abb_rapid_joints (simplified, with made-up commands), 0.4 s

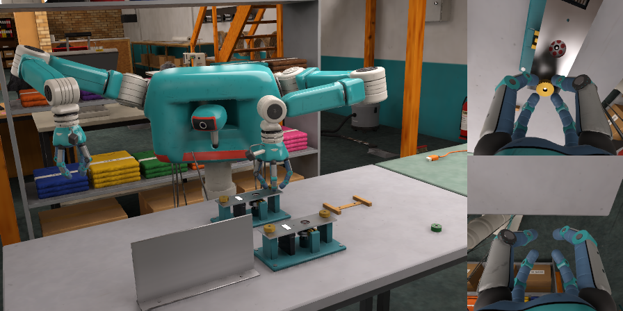R joints 107 86 -105 112 -72 76 -30, 419 -365 165, 0 1 -100, -32 -95 -1, 34, tips 0 -24 123, 24 0 123, 0 24 123, -24 0 123. L joints 84 55 -79 119 -88 82 -11, 381 166 87, -1 0 -100, -5 -100 0, 30, tips 0 22 123, 21 0 123, 0 -22 123, -22 0 123. Torso joints 434. Camera 1581 59 522, -96 0 -28, 1 100 -5
T_ROB_R: MoveAbsJ [107.5,85.5,-104.8,111.6,-71.5,75.8,-29.9], v10, fine, tool0;
T_ROB_R: g_MoveTo 34.2;
T_ROB_R: Set_thumb [0.0,-24.0,123.1];
T_ROB_R: Set_index [24.1,0.0,123.4];
T_ROB_R: Set_middle [0.0,23.7,123.3];
T_ROB_R: Set_ring [-23.6,0.0,122.8];
T_ROB_L: MoveAbsJ [84.4,54.8,-78.6,119.1,-88.3,82.2,-11.5], v10, fine, tool0;
T_ROB_L: g_MoveTo 29.6;
T_ROB_L: Set_thumb [0.0,21.5,122.9];
T_ROB_L: Set_index [21.4,0.0,123.0];
T_ROB_L: Set_middle [0.0,-21.5,123.4];
T_ROB_L: Set_ring [-21.5,0.0,123.0];
Set_torso [433.6];

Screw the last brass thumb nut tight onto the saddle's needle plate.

T_ROB_R: MoveAbsJ [106.6,85.7,-103.3,111.6,-71.7,76.6,-29.8], v20, fine, tool0;
T_ROB_R: Set_thumb [0.0,-23.8,123.0];
T_ROB_R: Set_index [24.6,0.0,123.5];
T_ROB_R: Set_middle [0.0,23.6,123.3];
T_ROB_R: Set_ring [-24.1,0.0,123.2];
T_ROB_L: MoveAbsJ [85.3,55.1,-79.5,119.4,-88.1,81.3,42.0], v10, fine, tool0;
T_ROB_L: Set_thumb [0.0,21.2,122.9];
T_ROB_L: Set_index [21.0,0.0,123.0];
T_ROB_L: Set_middle [0.0,-22.1,123.4];
T_ROB_L: Set_ring [-21.2,0.0,123.3];
Set_torso [431.8];
